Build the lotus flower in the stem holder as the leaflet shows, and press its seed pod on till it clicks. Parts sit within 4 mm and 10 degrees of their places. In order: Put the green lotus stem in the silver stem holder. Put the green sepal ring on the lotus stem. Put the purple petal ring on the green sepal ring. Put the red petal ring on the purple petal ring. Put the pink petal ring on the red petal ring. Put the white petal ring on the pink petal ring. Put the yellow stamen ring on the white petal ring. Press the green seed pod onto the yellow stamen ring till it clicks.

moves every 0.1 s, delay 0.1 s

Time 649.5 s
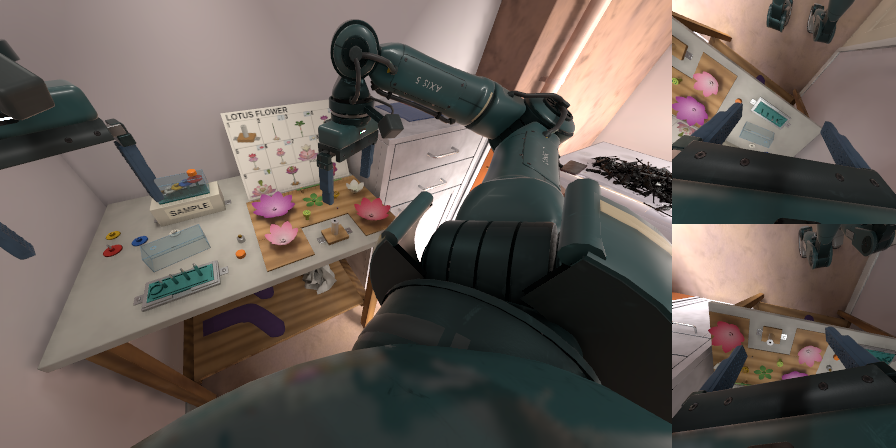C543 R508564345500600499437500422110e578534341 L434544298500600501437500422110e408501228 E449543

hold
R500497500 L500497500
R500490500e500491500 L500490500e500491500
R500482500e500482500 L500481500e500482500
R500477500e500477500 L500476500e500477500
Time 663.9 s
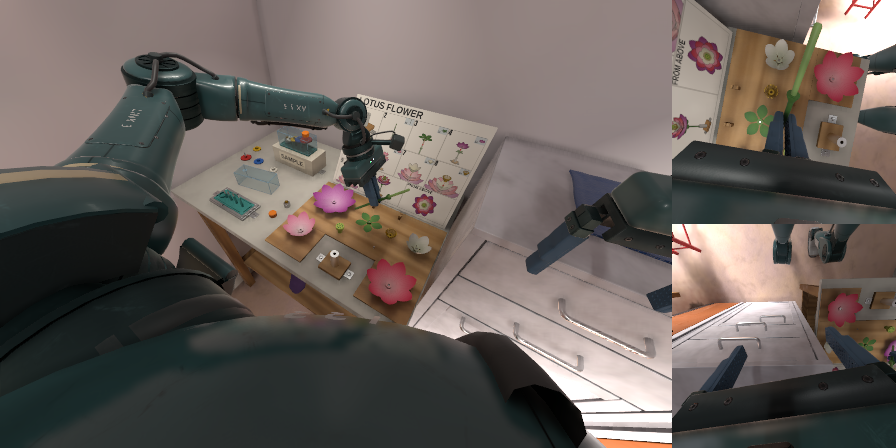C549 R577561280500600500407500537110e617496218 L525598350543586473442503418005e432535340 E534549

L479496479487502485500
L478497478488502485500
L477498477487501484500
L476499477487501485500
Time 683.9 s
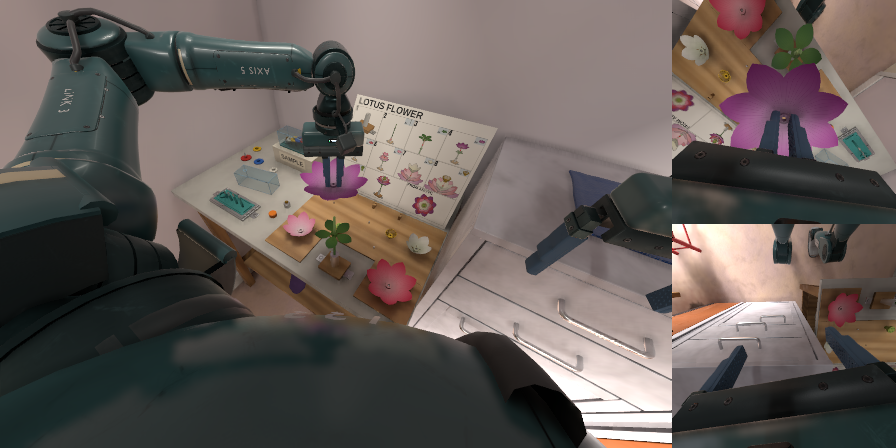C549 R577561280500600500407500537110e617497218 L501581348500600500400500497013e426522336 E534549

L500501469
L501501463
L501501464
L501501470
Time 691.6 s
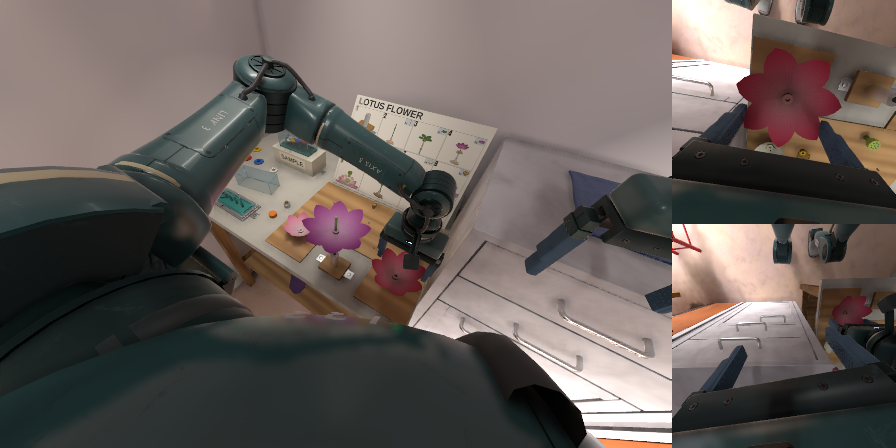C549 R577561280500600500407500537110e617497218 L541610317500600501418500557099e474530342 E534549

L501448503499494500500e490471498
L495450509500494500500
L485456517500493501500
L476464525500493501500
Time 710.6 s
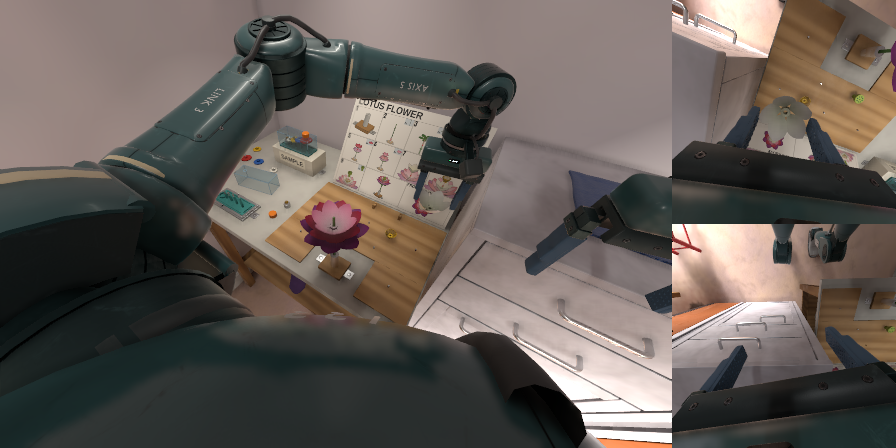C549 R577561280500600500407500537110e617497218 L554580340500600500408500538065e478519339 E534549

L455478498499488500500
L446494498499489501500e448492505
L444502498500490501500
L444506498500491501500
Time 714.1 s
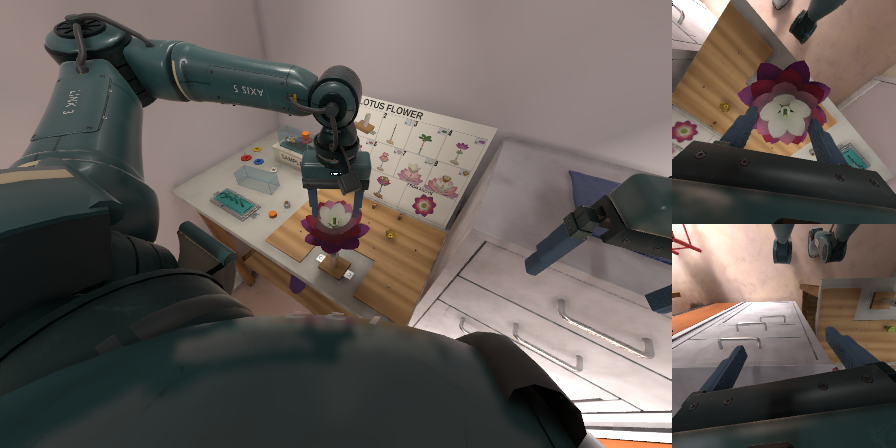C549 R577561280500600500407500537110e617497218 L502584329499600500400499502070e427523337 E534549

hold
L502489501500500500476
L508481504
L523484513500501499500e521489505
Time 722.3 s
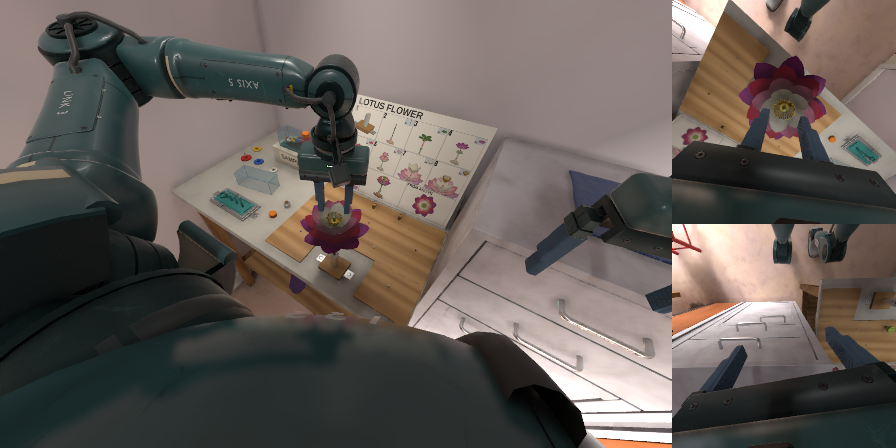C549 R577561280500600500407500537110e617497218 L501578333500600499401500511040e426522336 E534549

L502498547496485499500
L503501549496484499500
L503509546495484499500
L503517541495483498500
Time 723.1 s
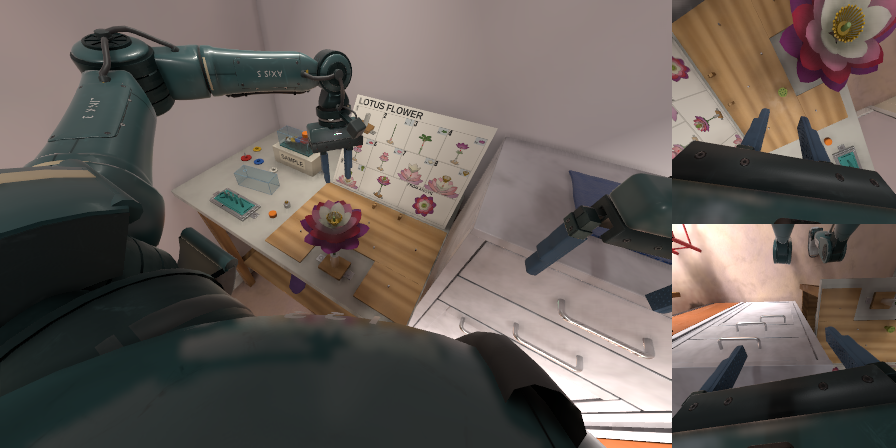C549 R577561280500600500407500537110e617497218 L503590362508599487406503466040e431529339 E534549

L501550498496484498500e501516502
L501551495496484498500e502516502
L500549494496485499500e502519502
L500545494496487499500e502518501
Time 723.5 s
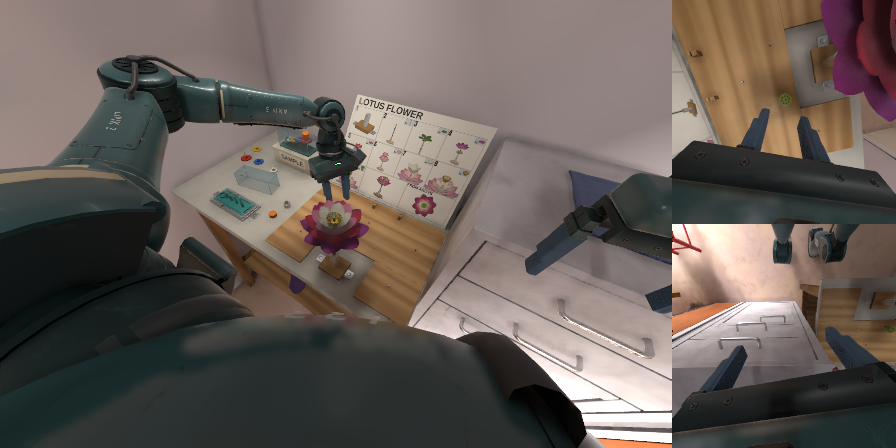C549 R577561280500600500407500537110e617497218 L504614361513597482418501443040e432536340 E534549

L500534496497490498500
L500521498499493499500
L500510499
L500505499500498500500
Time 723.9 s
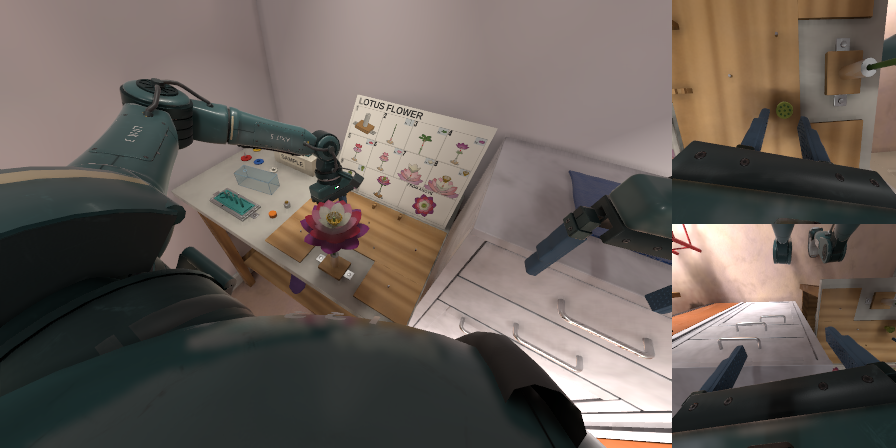C549 R577561280500600500407500537110e617497218 L504624359517597481425500434040e433540340 E534549

hold
hold
L500500500
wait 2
L502506498
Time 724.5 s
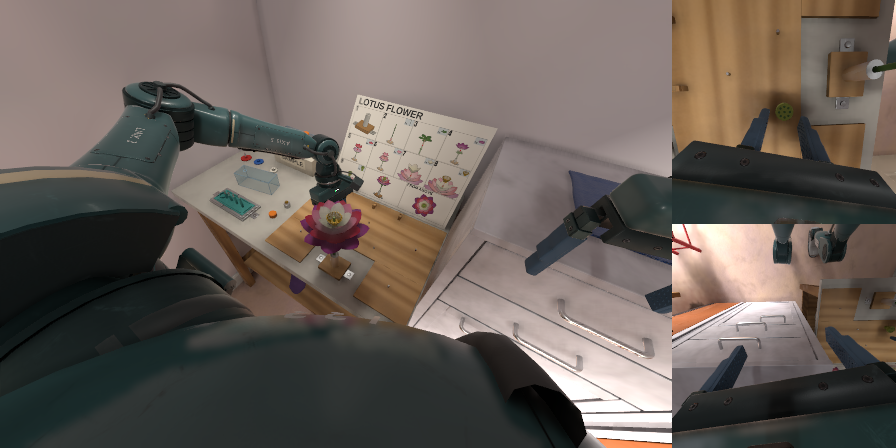C549 R577561280500600500407500537110e617497218 L504625359517597481426500433040e432541340 E534549

L504512496
L503514496
L502511498
L501506499
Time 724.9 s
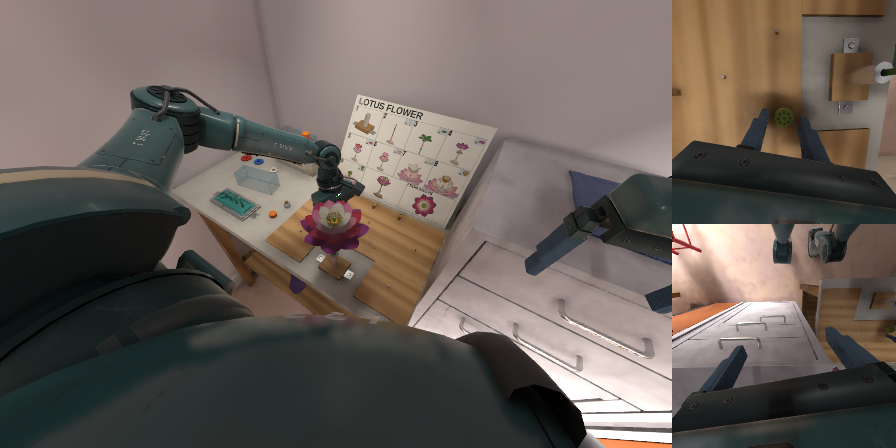C549 R577561280500600500407500537110e617497218 L505629358517597481426500433040e434543341 E534549

hold
hold
L500499500500500500460
hold
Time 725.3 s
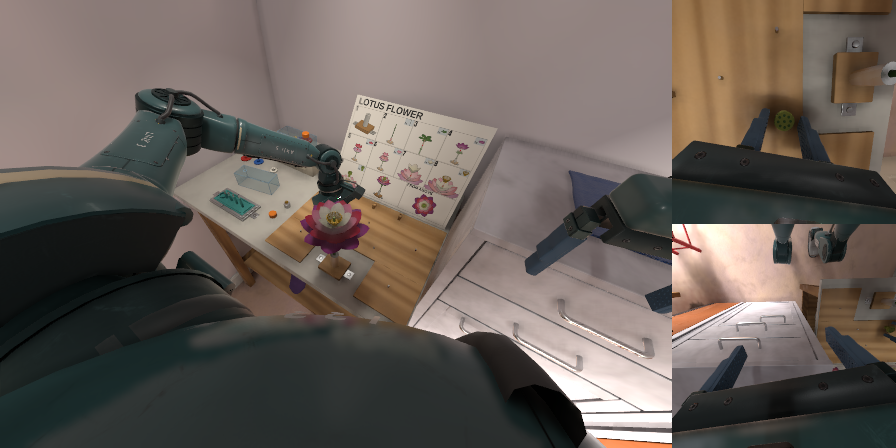C549 R577561280500600500407500537110e617497218 L505630358517597481426500433036e434543341 E534549

L500500500
hold
hold
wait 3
L500490501500502500500
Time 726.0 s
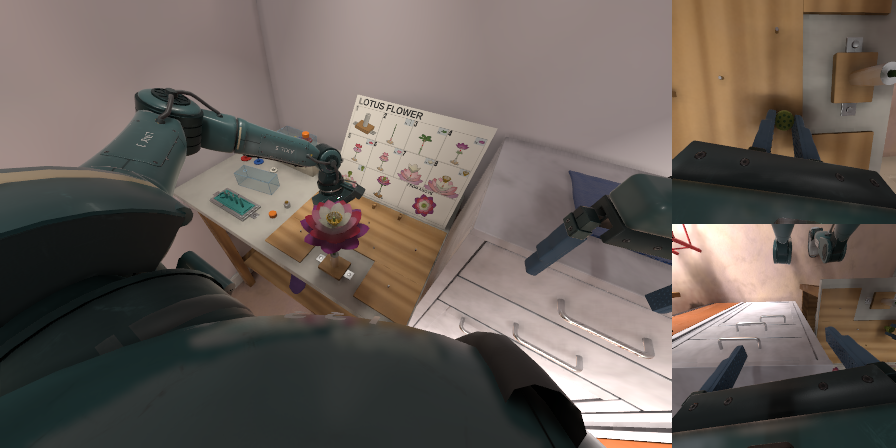C549 R577561280500600500407500537110e617497218 L505630358517597481426500433024e434543341 E534549

L500478502500503500500
L501465505500507500500
L501456507500510500500
L501450508500512500500e501479500
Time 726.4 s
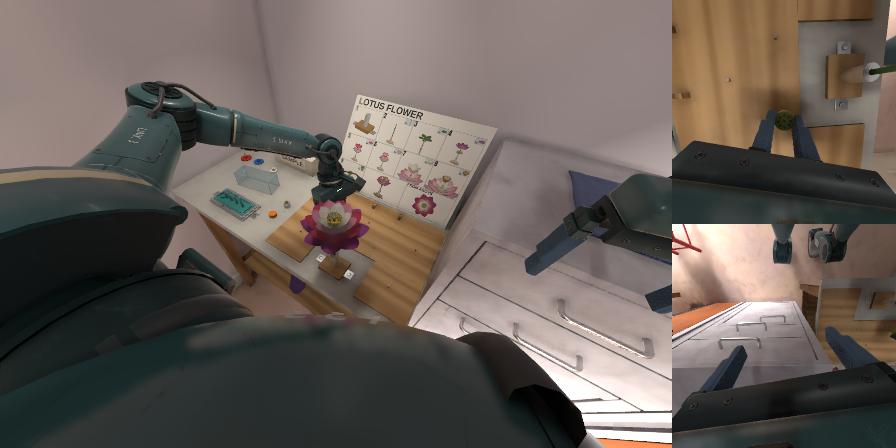C549 R577561280500600500407500537110e617497218 L505619359516597480421500439024e433538340 E534549

L500449508499513500500
L500448509499514500500
L500448509500514500500
L501447509500514500500
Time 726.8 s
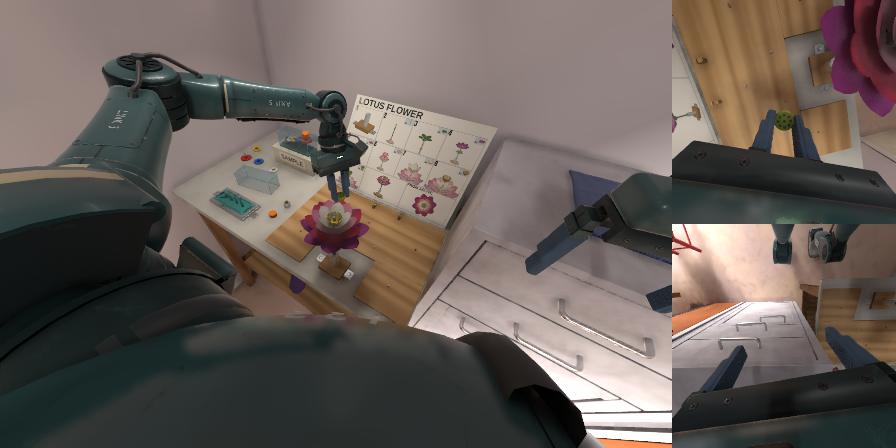C549 R577561280500600500407500537110e617496218 L505597363512597477411500455024e434530340 E534549

L500449506500514500500
L499456495500515501500
L497465481500516501500
L496481465500516500500e490490495
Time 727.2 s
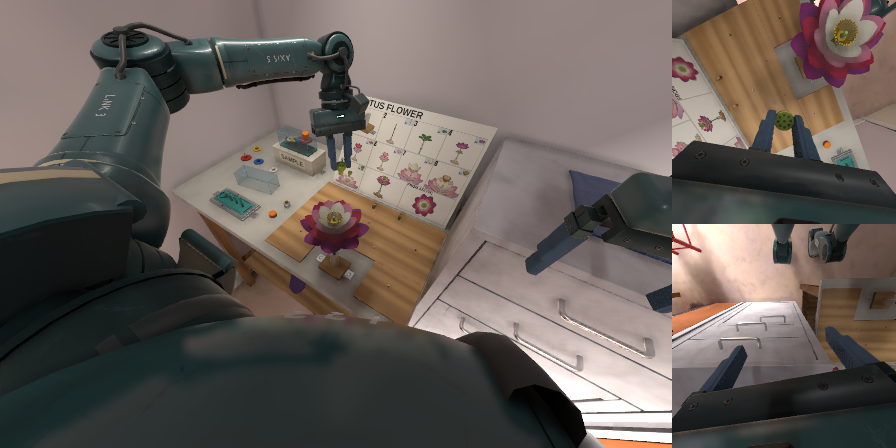C549 R577561280500600500407500537110e617496218 L505577363506597476403500475024e435524340 E534549

L494497453499515500500e485494494
L494505450499514500500
L495506454499512500500
L496506465499508500500
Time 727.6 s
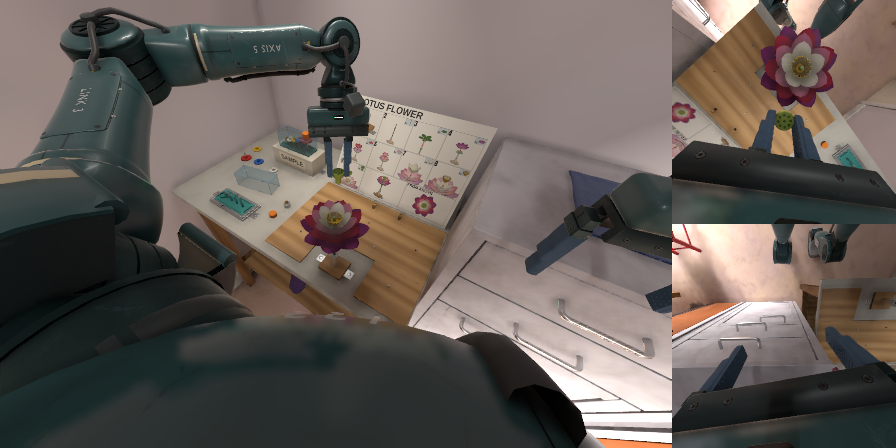C549 R577561280500600500407500537110e617497218 L503575344501597475400500497024e429523337 E534549

L497504477499505500500
L499503488500503500500
L500502495
L500501498
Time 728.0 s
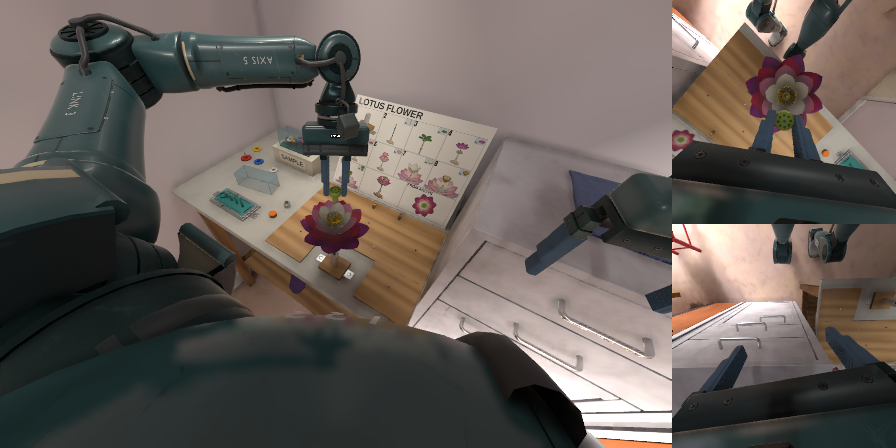C549 R577561280500600500407500537110e617497218 L502577335499597475400500504024e428524337 E534549

hold
hold
hold
hold
L499504491
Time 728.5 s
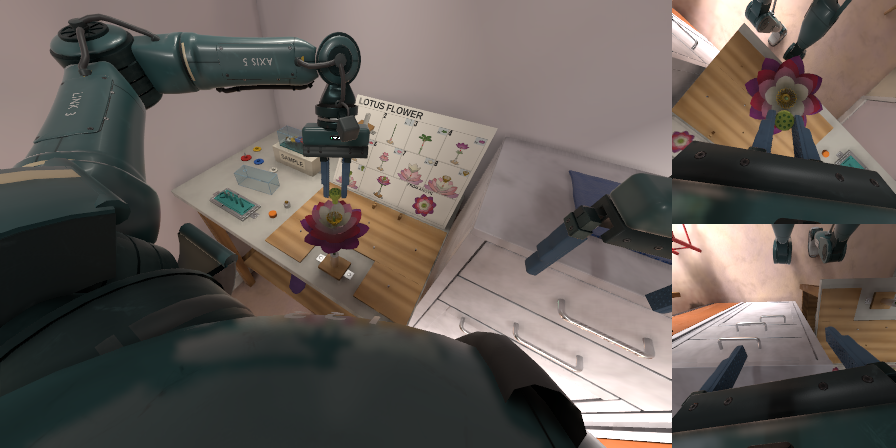C549 R577561280500600500407500537110e617497218 L502577335499597475400500504024e428524337 E534549

L499507483
L499508484
L499507489
L499507495
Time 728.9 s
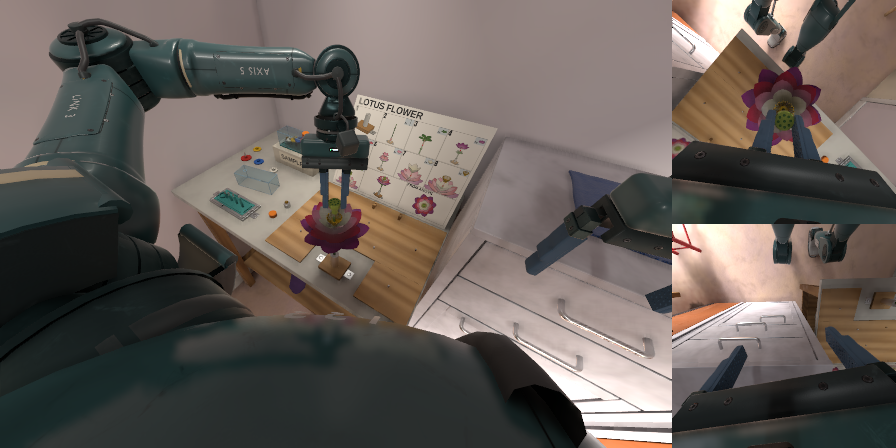C549 R577561280500600500407500537110e617497218 L501580329499597475400500504024e427525337 E534549

L500507498
L500506500
L500505500
hold
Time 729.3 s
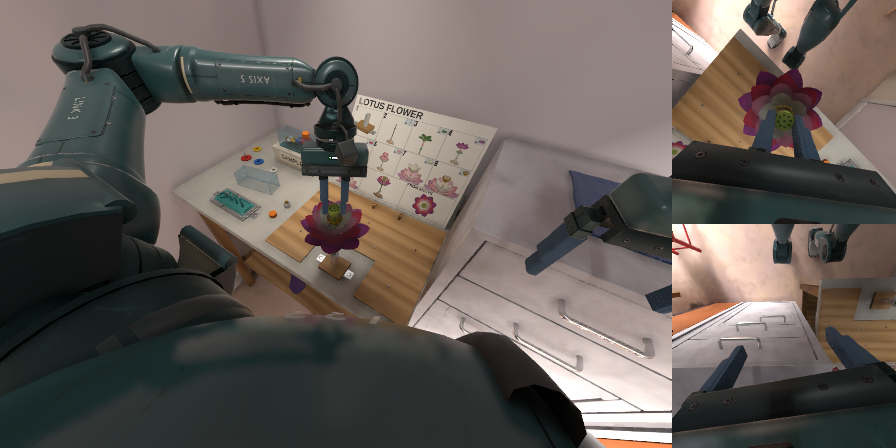C549 R577561280500600500407500537110e617497218 L501582328499597475400500504024e427526337 E534549

hold
hold
L501503501
L501505501
L500506500
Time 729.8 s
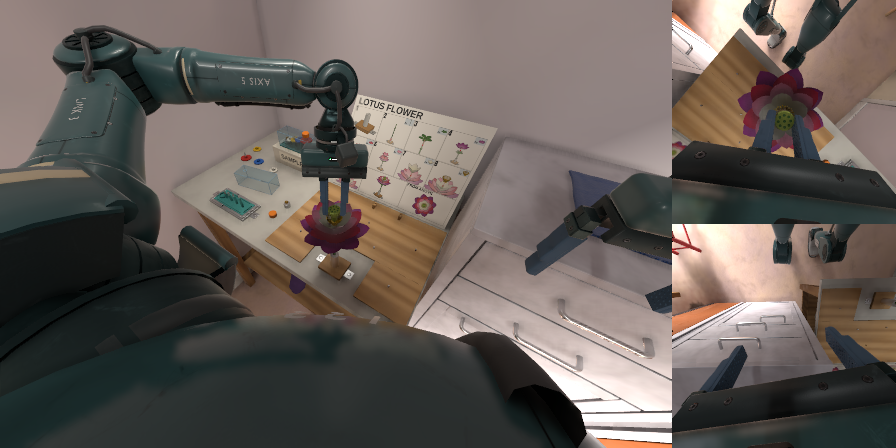C549 R577561280500600500407500537110e617497218 L501583329499597475400500504024e427526337 E534549

L500506500
L500508500
L499510500
hold
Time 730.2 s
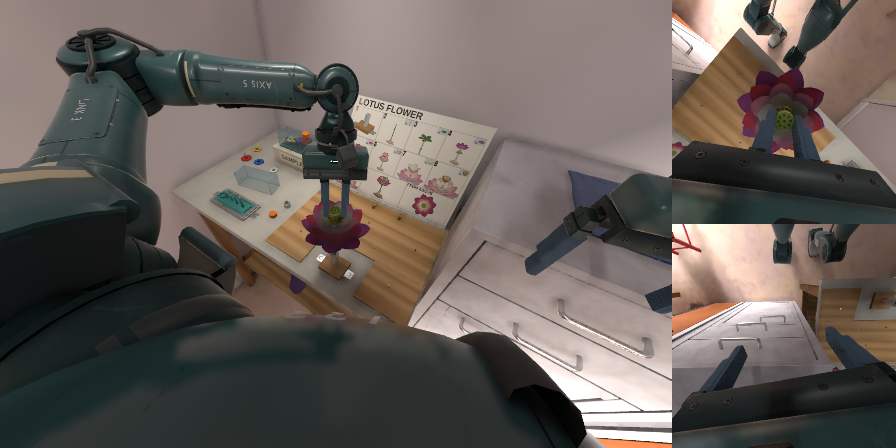C549 R577561280500600500407500537110e617497218 L502584329499597475400500504024e427526337 E534549

L499509500
hold
hold
L499506500
L498502500
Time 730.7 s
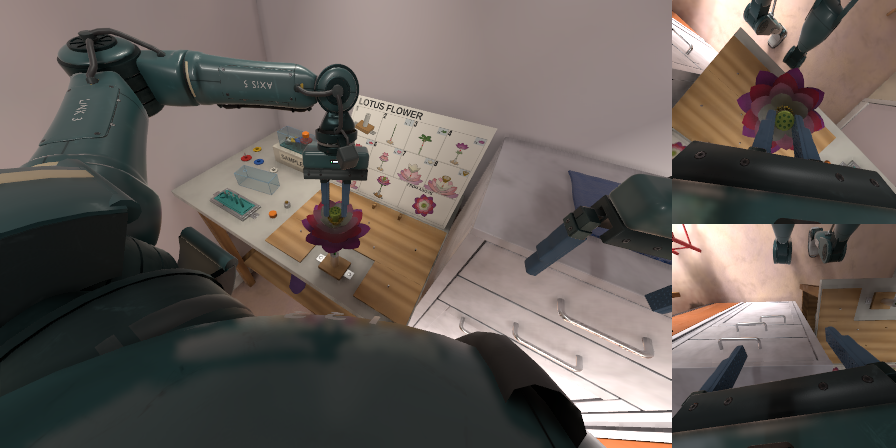C549 R577561280500600500407500537110e617497218 L502584329499597475400500504024e427526338 E534549

L499499500
L500497500
L500496500
hold
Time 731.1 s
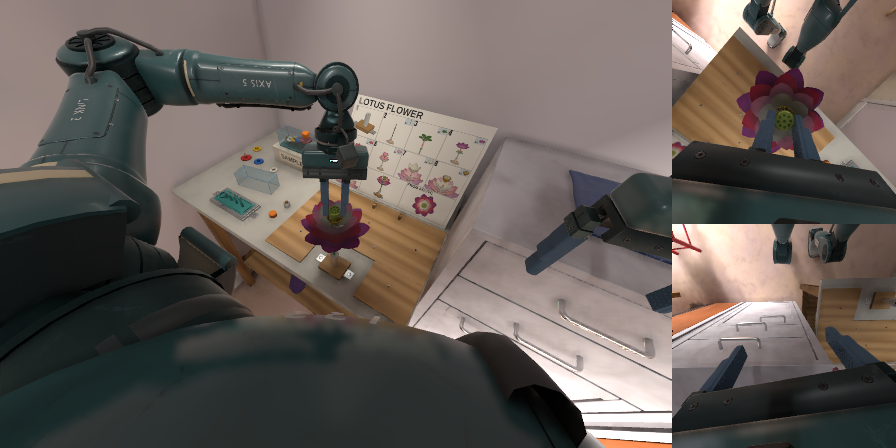C549 R577561280500600500407500537110e617497218 L501583329499597475400500504024e427526337 E534549

L500499500
hold
hold
L499500500500500502509
L499501501500500503500e504495501
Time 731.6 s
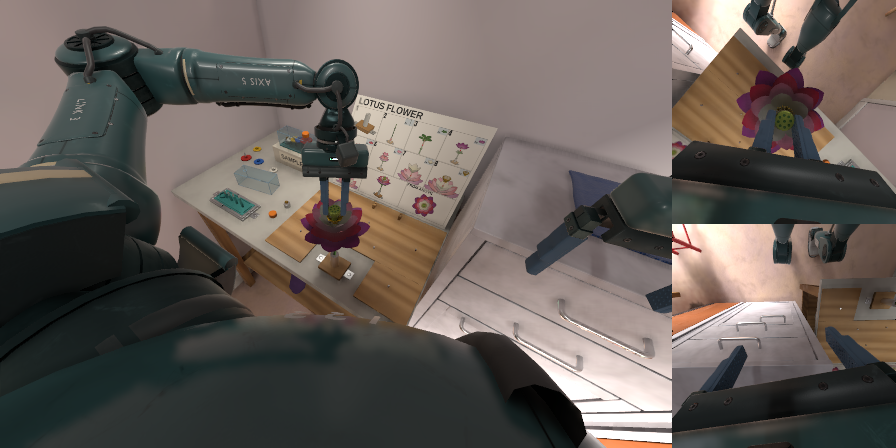C549 R577561280500600500407500537110e617497218 L501583329498597475400499504024e427526337 E534549

L499503501500500502509
L499504500500500501510
hold
hold
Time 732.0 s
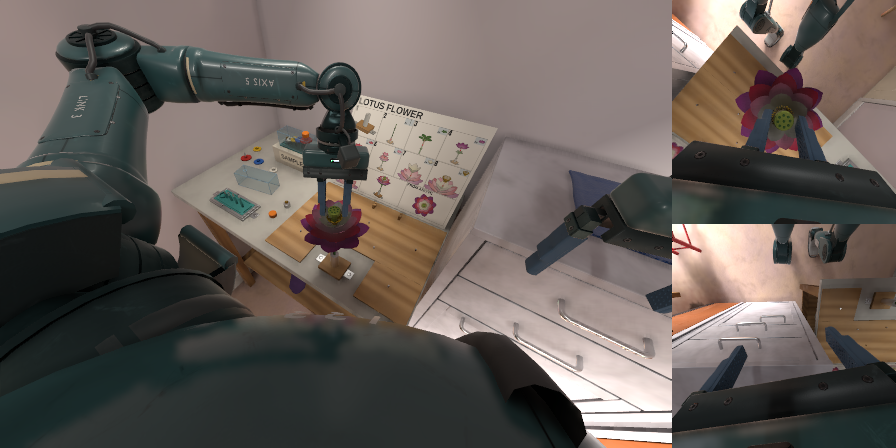C549 R577561280500600500407500537110e617497218 L501584329496597475400497504035e428525337 E534549

hold
hold
L500500500500500500497
L500500500500500500496
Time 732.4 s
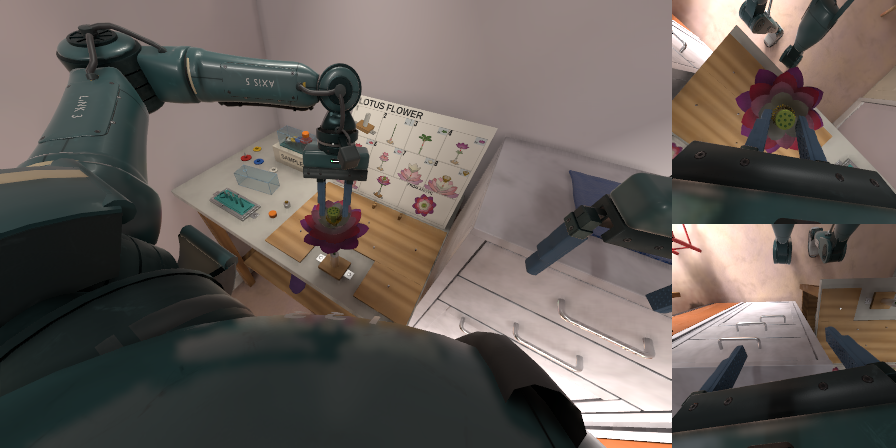C549 R577561280500600500407500537110e617497218 L501584329496597475400497504034e428525337 E534549

hold
L500500500500500500497
hold
L500500500500500500497
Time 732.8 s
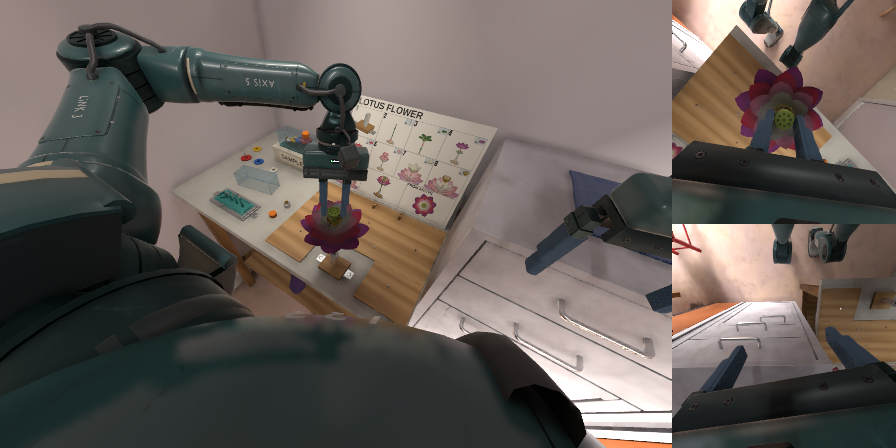C549 R577561280500600500407500537110e617497218 L501584329496597475400497504025e428525337 E534549

hold
hold
L500500500500500500508
hold
hold
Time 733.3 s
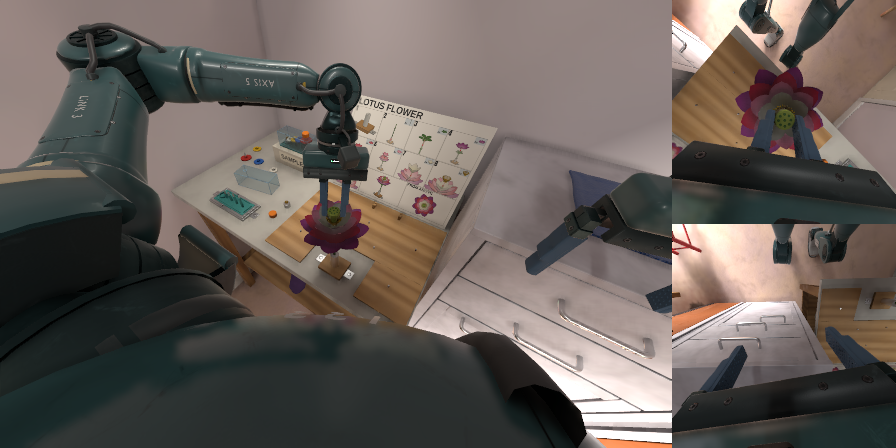C549 R577561280500600500407500537110e617497218 L501584329496597475400497504033e428525337 E534549

hold
L500494500
L500483500
L500473497502500500517
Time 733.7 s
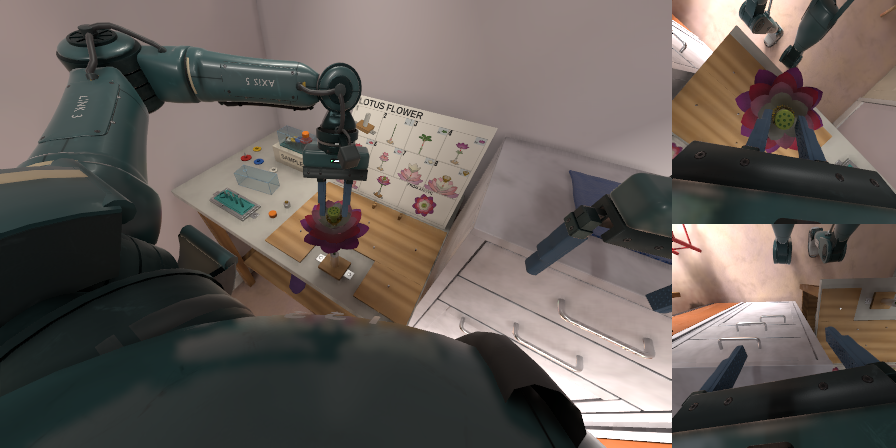C549 R577561280500600500407500537110e617497218 L501581329496597475400497504033e428524337 E534549

L500467492507501499500
L500467487511501498500
L500471483514500498500
L500478484513500498500e499481494
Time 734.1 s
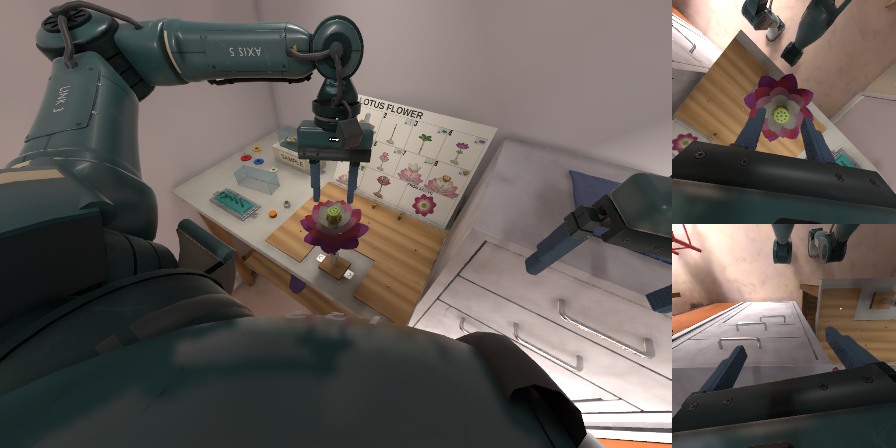C549 R577561280500600500407500537110e617497218 L501569325498599486400499505050e427518335 E534549

L500485489510500499500e500485496
L500491494506500499500
L500496497
L500498499
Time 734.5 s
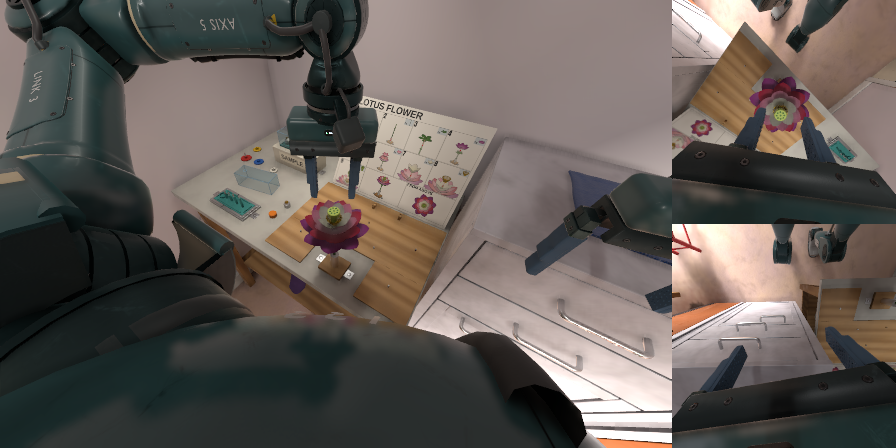C549 R577561280500600500407500537110e617497218 L501563321500600500400500504050e427514334 E534549

L500499499500500500500
hold
hold
hold
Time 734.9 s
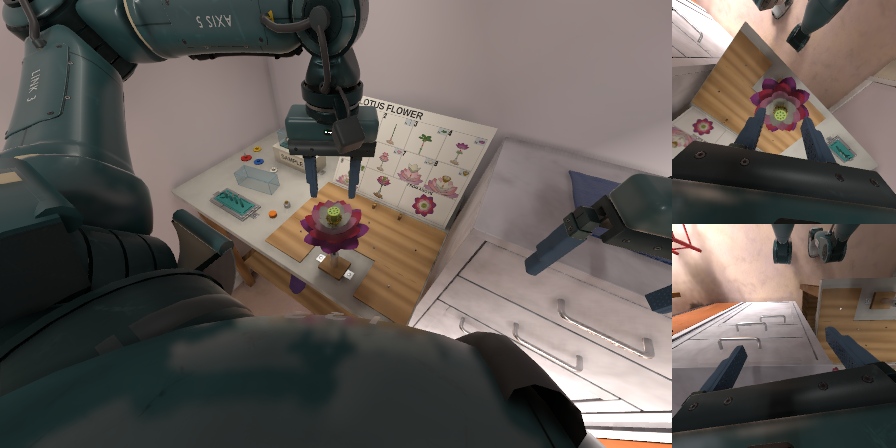C549 R577561280500600500407500537110e617497218 L501563320500600500400500504050e427514334 E534549

hold
hold
hold
hold
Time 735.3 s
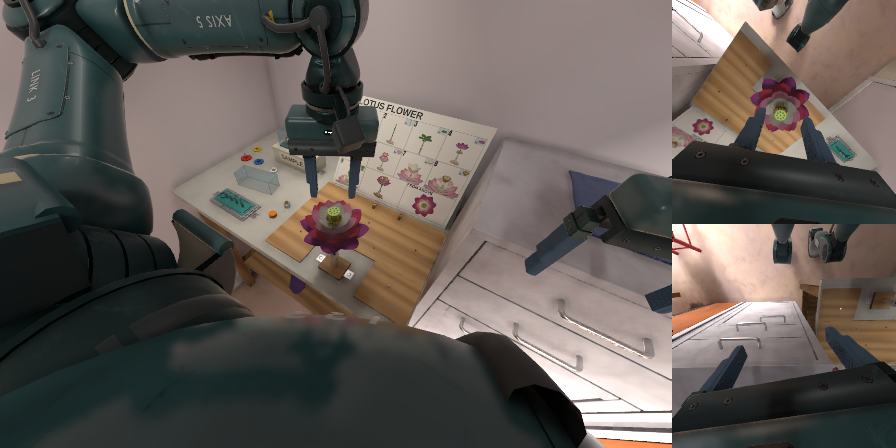C549 R577561280500600500407500537110e617497218 L501563320500600500400500504050e427514334 E534549

hold
hold
hold
hold
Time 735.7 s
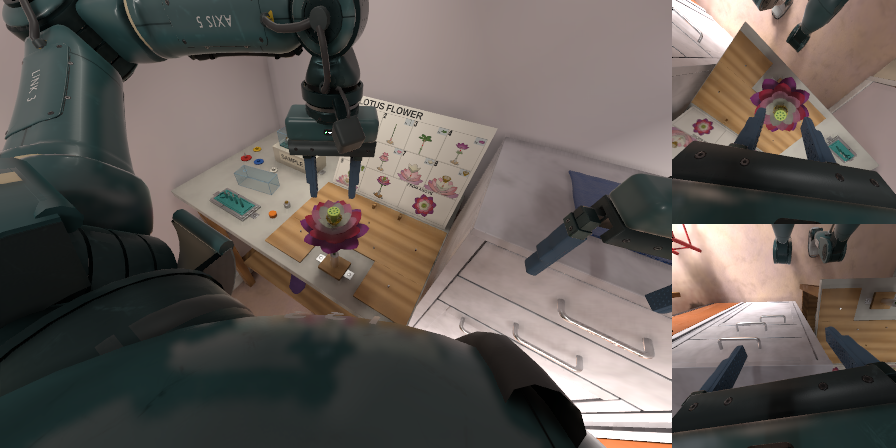C549 R577561280500600500407500537110e617497218 L501563320500600500400500504050e427514334 E534549

done
